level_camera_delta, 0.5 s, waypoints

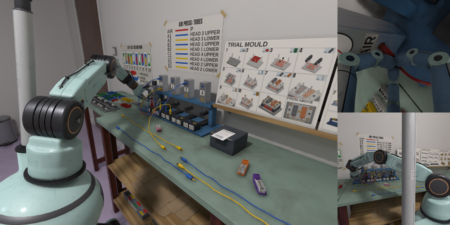R -154 363 1316, 53 72 44, -56 69 -46, 1, tips 0 -6 130, 8 4 133, -8 4 133. Base. Camera 438, -1 34 94, 100 2 0

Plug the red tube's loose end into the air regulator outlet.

R511501508500500500499t500506496i486492489m514493489 B500500500
